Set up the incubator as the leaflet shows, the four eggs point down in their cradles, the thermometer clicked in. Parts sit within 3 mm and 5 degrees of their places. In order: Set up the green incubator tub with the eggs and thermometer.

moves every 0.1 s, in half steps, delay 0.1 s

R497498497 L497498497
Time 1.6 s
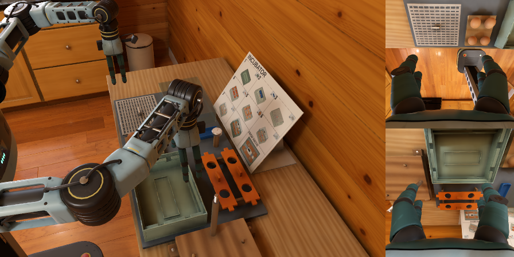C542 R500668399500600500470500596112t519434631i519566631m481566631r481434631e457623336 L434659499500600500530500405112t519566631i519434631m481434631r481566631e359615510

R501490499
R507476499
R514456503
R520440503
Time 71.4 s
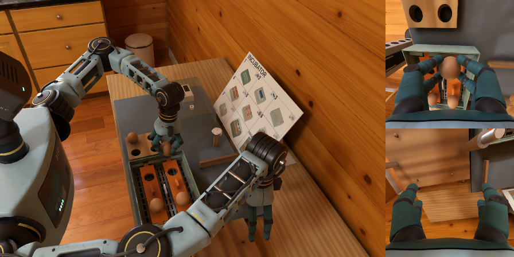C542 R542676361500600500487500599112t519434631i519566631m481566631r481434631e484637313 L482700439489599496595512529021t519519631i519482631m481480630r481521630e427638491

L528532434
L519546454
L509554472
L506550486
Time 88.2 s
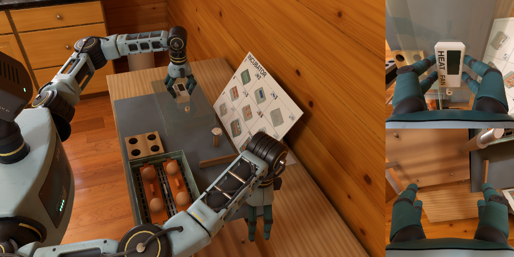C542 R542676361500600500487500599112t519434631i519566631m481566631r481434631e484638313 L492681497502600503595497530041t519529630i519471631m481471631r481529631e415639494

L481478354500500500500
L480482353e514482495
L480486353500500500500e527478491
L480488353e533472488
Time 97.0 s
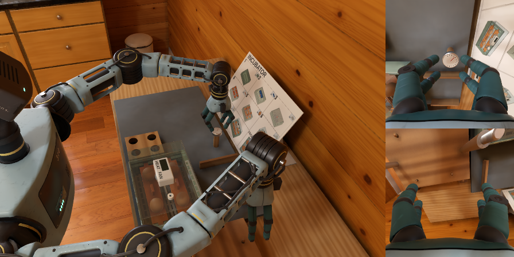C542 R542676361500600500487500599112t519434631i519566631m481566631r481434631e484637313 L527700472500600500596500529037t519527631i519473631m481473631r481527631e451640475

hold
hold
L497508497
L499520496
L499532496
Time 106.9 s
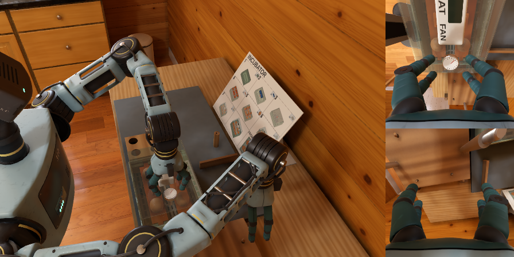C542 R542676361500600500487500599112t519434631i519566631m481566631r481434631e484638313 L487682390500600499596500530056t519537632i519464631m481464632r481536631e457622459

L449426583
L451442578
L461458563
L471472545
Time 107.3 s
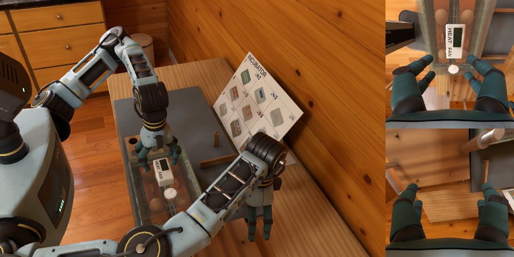C542 R542676361500600500487500599112t519434631i519566631m481566631r481434631e484638313 L480670402501600498596500530060t519538632i519462631m481462631r481538631e447619470

L481484527
hold
hold
hold
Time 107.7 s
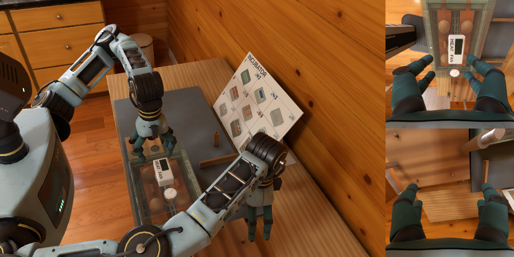C542 R542676361500600500487500599112t519434631i519566631m481566631r481434631e484638313 L477668407500600499596500529060t519538632i519462631m481462631r481538631e442619475

hold
hold
hold
hold
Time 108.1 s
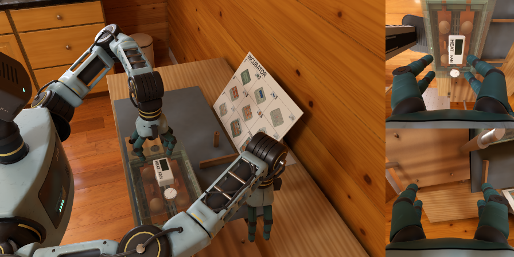C542 R542676361500600500487500599112t519434631i519566631m481566631r481434631e484638313 L477668407500600499596500529060t519538632i519462631m481462631r481538631e442619475

hold
hold
hold
hold
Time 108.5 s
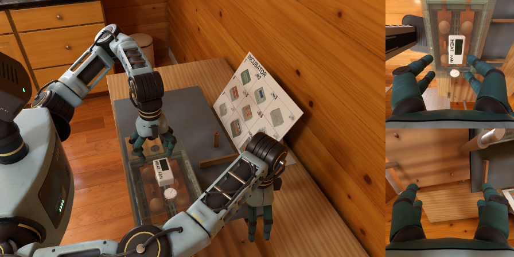C542 R542676361500600500487500599112t519434631i519566631m481566631r481434631e484638313 L477668407500600499596500529060t519538632i519462631m481462631r481538631e442619475

done
